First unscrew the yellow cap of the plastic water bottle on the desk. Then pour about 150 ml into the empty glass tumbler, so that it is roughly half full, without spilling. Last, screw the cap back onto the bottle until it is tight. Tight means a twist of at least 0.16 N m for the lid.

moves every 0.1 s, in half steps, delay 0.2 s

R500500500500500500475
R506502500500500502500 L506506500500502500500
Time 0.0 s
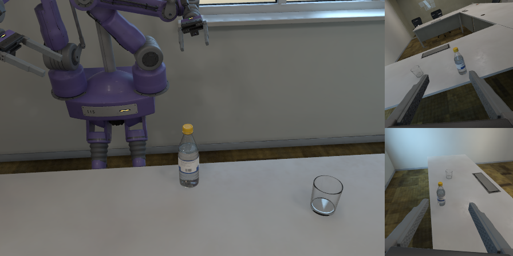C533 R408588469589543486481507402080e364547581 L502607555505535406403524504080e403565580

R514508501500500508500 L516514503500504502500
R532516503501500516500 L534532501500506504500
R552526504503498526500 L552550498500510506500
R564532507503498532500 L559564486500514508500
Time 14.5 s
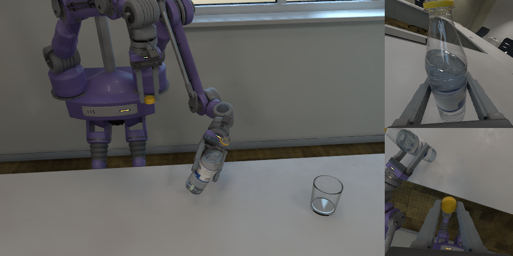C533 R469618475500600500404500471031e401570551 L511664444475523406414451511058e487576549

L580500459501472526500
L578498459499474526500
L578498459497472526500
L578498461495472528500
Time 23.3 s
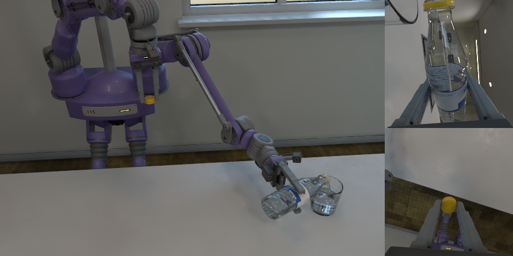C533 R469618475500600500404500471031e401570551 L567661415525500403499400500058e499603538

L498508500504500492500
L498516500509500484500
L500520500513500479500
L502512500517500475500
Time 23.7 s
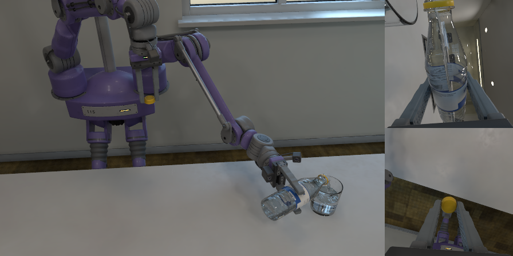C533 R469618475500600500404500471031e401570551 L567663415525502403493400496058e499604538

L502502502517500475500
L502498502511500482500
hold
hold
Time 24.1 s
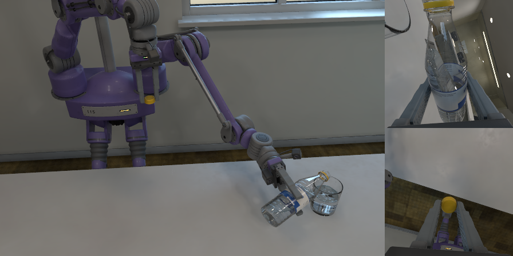C533 R469618475500600500404500471031e401570551 L567665415526508404477404486058e499602539

hold
hold
hold
L486498507502504496500
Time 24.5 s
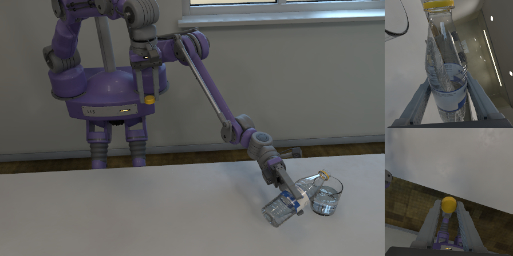C533 R469618475500600500404500471031e401570551 L568665415526508404476404486058e499602539

L469498515504508490500
L451498524507514482500
L439498531509518478500
L432498535511522476500
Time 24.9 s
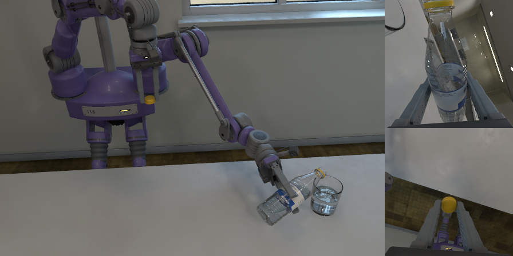C533 R469618475500600500404500471031e401570551 L562665418521509403469406484058e498598539

L428498535509522474500
L426498537507524472500
L426498537507524472500
L428498537507524474500
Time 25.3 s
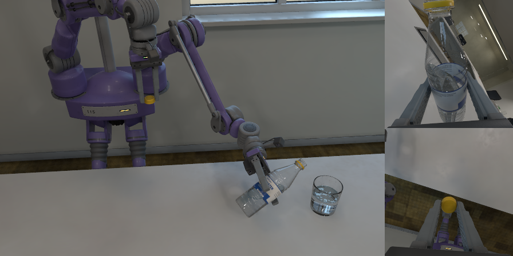C533 R469618475500600500404500471031e401570551 L547665425508513401449415485058e495590542

L426498537505524474500
L426498537503524474500
L426500539503526474500
L426498539503526474500
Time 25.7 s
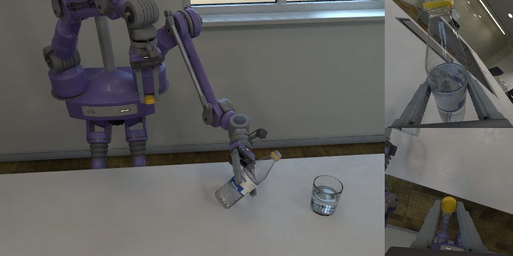C533 R469618475500600500404500471031e401570551 L531665433494517402431428492058e492583545

L426498539501526474500
L426498537499526474500
L428498537499526474500
L428498539497526474500
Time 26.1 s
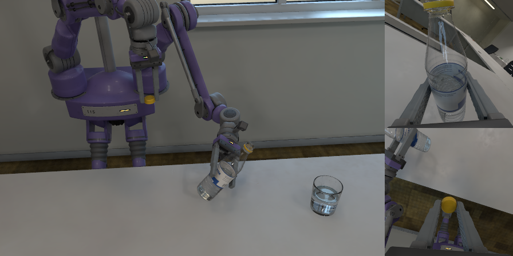C533 R469618475500600500404500471031e401570551 L515664441479521404418443505058e489578548

L428498541497526476500
L428498539495526478500
L428498539495526476500
L426498539495528476500
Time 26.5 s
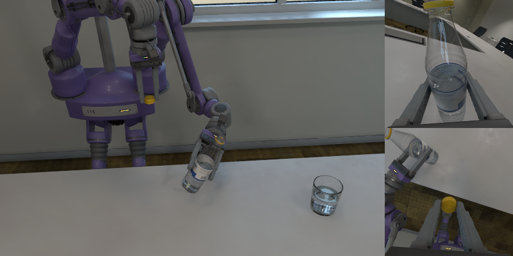C533 R469618475500600500404500471031e401570551 L500664450466524409411459522058e485574550

L426498539493528478500
L428498541491528478500
L428498541491528478500
L428498541491528480500
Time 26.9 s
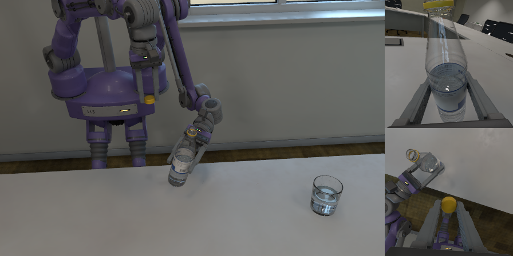C533 R469618475500600500404500471031e401570551 L485664458453526416412477542058e482570551

L430498539489526480500
L438498535489524482500
L447498530491522486500
L463498520494516490500
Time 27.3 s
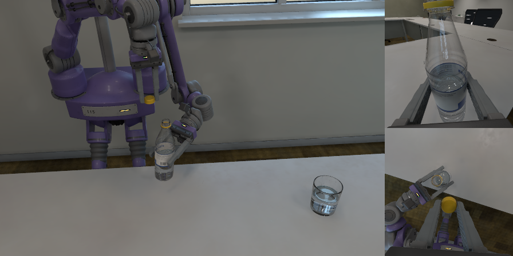C533 R469618475500600500404500471031e401570551 L470664466442528424419494559058e478567553

L477498513496508494500
L490498506498504498500
hold
L500500500
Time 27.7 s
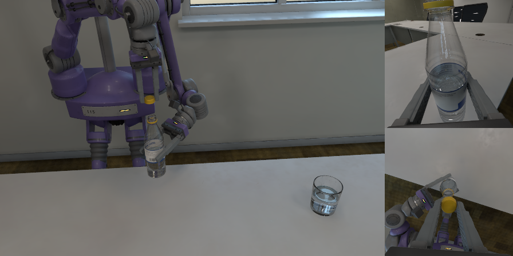C533 R469618475500600500404500471031e401570551 L464664470438529427424500565058e477566553

hold
R500502500
R500512500
R500526500
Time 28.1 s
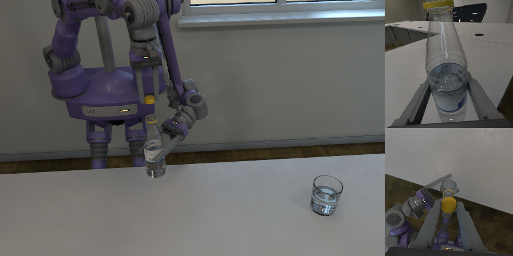C533 R469618475500600500404500471031e401570551 L464664470437529428424500565058e477566553

R500542500
R500552500
R500550500
R500538500
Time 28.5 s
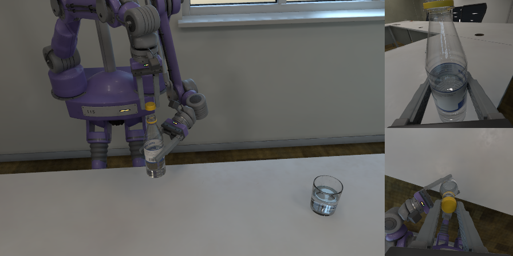C533 R469626475500600500404500471031e400568552 L464664470437529428424500565058e477566553

R500524500
R500514500500502500500
R500510500500512500500
R500508500498526502500
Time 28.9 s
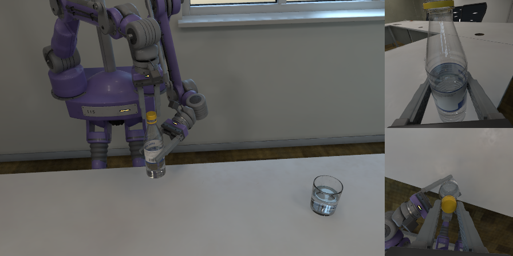C533 R469632475501600501404501471031e399568552 L464664469438529428424500565058e477567553

R498506498498546502500
R500506498500568500500
R500506498500586500500
R500502500500598500500
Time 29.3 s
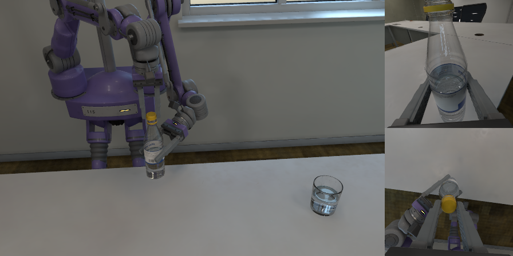C533 R469632475500600500400500503031e399568552 L464664469437529428424499565058e477567553

R500500500500602500500
R500498500500604500500
R500498500500604500500
R500498500498604500500
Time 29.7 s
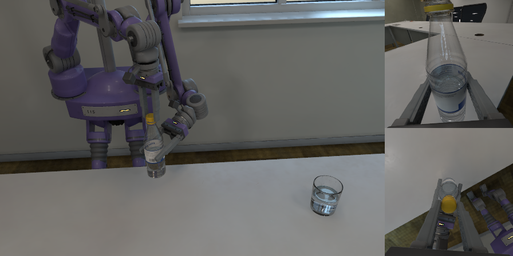C533 R469633475500600500428500569031e400568552 L464664470437529428424500565058e477566553

R500498500498604500500
R500498500500604500500
R500498500500604500500
R500498500498604500500
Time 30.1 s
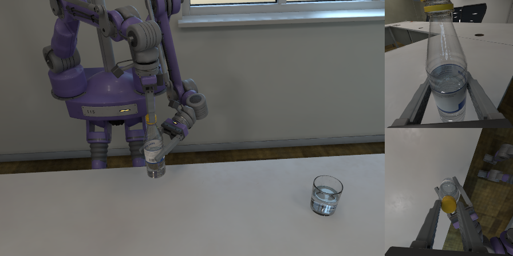C533 R469633475500600501495499600031e400568552 L464664470437529427424500565058e477566553

R500498500498604500500
R500498500498606500500
R500498500498606500500
R500498500498604500500
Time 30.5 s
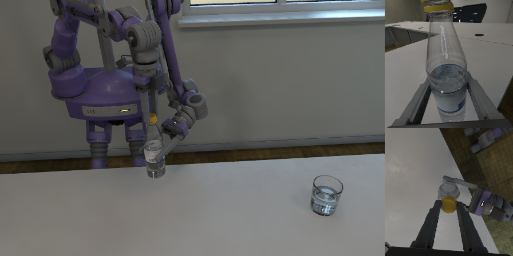C533 R469633475500600500566500575031e400568552 L464664470437529427424500565058e477566553

R500498500500604500500
R500498500500604500500
R500498500500604500500
R500498500500604500500
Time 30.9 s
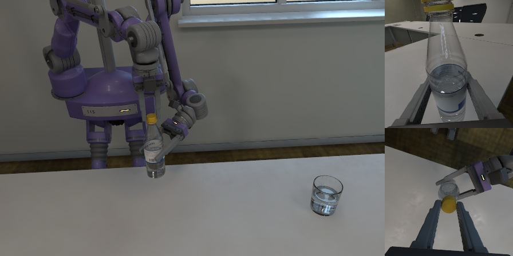C533 R469633475500600500600500509031e399568552 L464664470437529428424500565058e477566553

R500498500500604500500
R500498500500604500500
R500498500500604500500
R500498500500602500500
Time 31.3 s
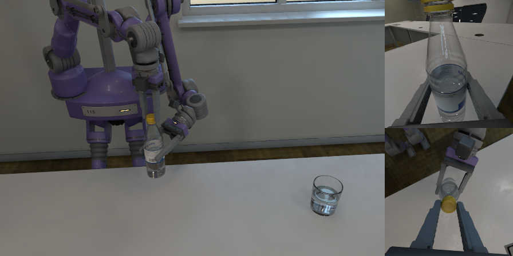C533 R469633475500600500578500438031e399568552 L464664470437529428424500565058e477566553

R500498500500590500500
R500498500500572500500
R500498500500552500500
R500498500500536500500
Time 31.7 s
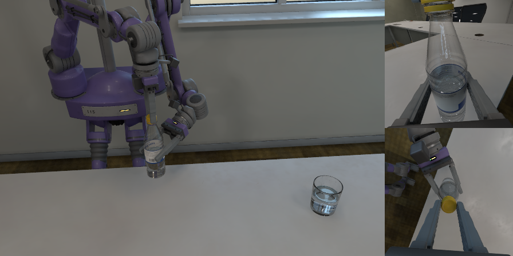C533 R469634475500600500525500403031e399568552 L464664470437529428424500565058e477566553

R500498500500518500500
R500498500500506500500
hold
hold
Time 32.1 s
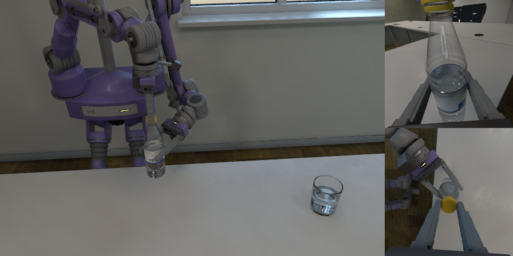C533 R469634475500600500509500400031e399568552 L464664470437529428425500566058e477566553

R500498500500516500500
R500498500500530500500
R500498500500524500500
hold
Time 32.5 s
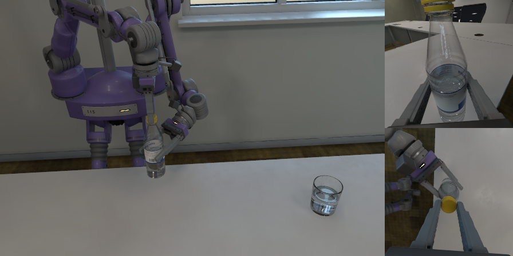C533 R469634475500600500499500400031e399568552 L464664470437529428425499566058e477566553

hold
R500498500500516500500
R500498500500530500500
R500498500500524500500
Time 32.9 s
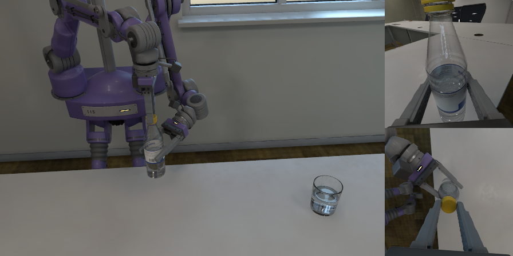C533 R469634475500600500491500400031e399568552 L464664470437529428425500566058e477566553

hold
hold
R500498500500502500524
hold
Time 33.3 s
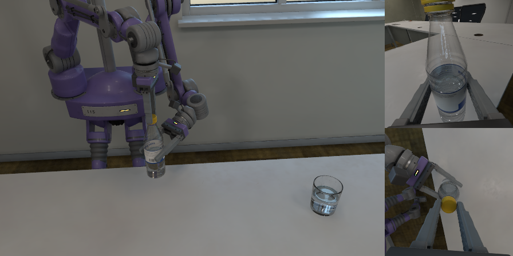C533 R469634475500600500482500402031e399568552 L464664470437529428425500566058e477566553

hold
hold
R500498500
R500490500
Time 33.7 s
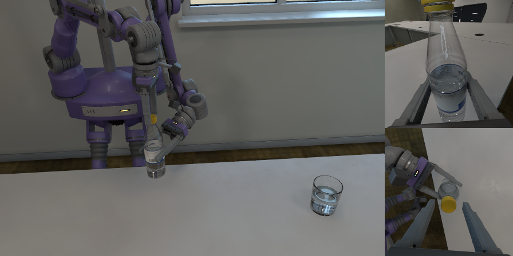C533 R469633475500600500481500402055e399568552 L464664470438529427424500565058e477566553

R500476500
R498456500
R494438500 L502498500
R474432499 L512498499500498500500
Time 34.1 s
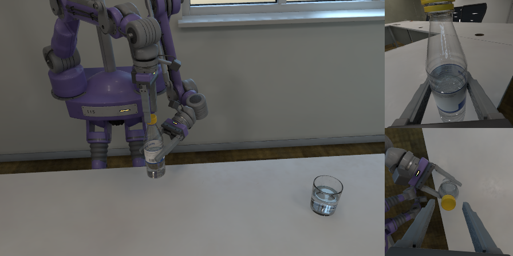C533 R469628474500600500481500402055e400568552 L464664470437529428424500565058e477566553

R452436498 L526500495500496500500
R438450497 L550500490500492500500
R436466497 L573500487500488500500
R450480496 L587500484500486500500
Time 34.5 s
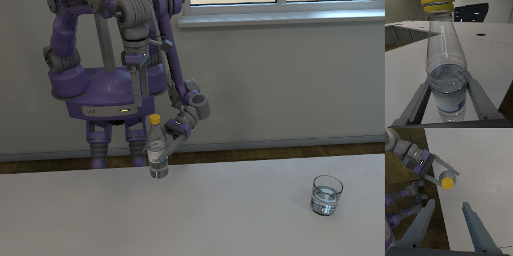C533 R460615474500600500481500402055e395565554 L470664469440529426422500563058e479567553

R468490497 L587502484500486500500
R486496499 L575510485500486500500
R496498500 L557520488500488500500
L534524493500492500500
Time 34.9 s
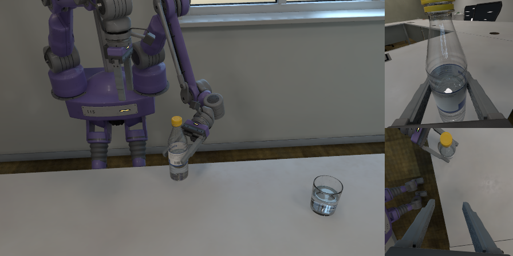C533 R452612473500600500481500402055e391561556 L487665465447529420417500555058e485570554

R500500500 L516524499
L504516500
L500510500500500500522
hold
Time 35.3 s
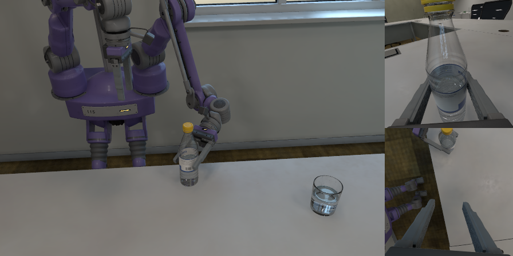C533 R453612473500600500481500402055e391561556 L492670464450529418415500552058e488574551

hold
hold
hold
hold
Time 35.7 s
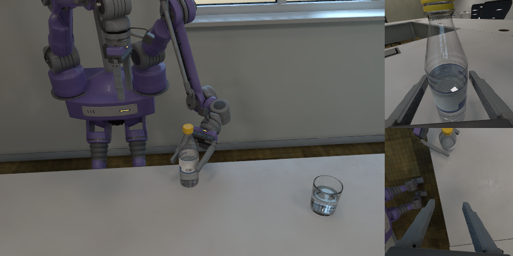C533 R453612474500600500481500402055e391561556 L492670464450529418415500552080e488574551

hold
hold
L502498504
L508496510
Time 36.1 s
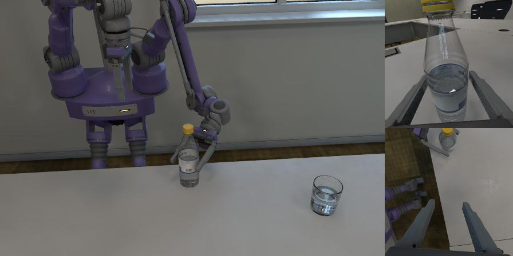C533 R453612474500600500481500402055e391561556 L492670464450529418415500552080e488574551

L515492523
L521488535
L530478551
L537468562
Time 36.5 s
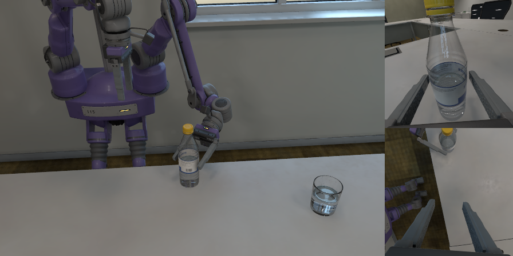C533 R452612473500600500481500402055e391561556 L495669469450529418415500552080e489573553

L539454566
L539446564
L536442558
L532446551
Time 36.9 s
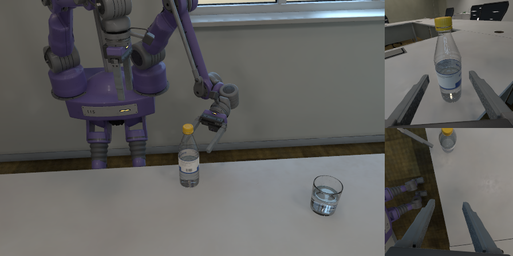C533 R453612474500600500481500402055e391561556 L503660482450529418415500552080e490565563

L522460537
L513474523
L506488508
L502496502
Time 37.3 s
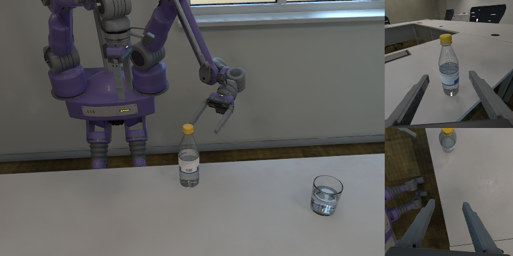C533 R452612474500600500481500402055e391561556 L508651491450529418415500552080e486559571

hold
hold
hold
hold
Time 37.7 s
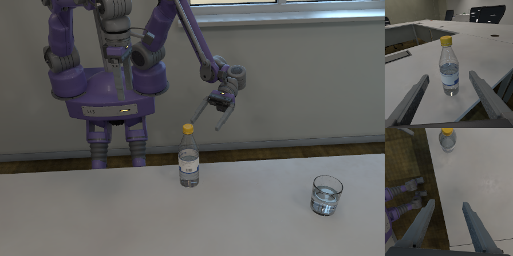C533 R453612474500600500481500402055e391561556 L508650491450529418415500552080e486559571

hold
hold
hold
hold
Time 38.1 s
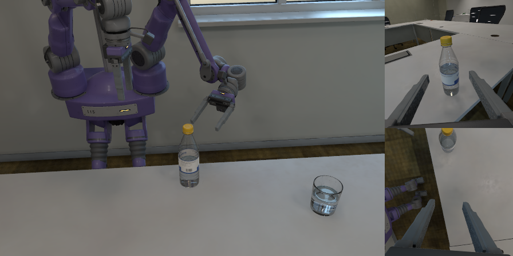C533 R453612474500600500481500402055e391561556 L508650491450529418415500552080e486559571

hold
hold
hold
hold
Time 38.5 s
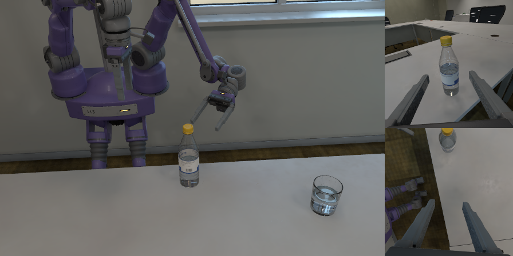C533 R453612474500600500481500402055e391561556 L508650491450529418415500552080e486559571

hold
hold
hold
hold
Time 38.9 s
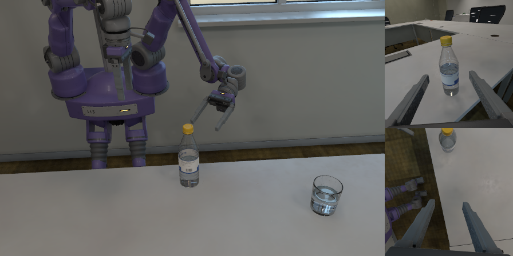C533 R453612474500600500481500402055e391561556 L508650491450529418415500552080e486559571

done
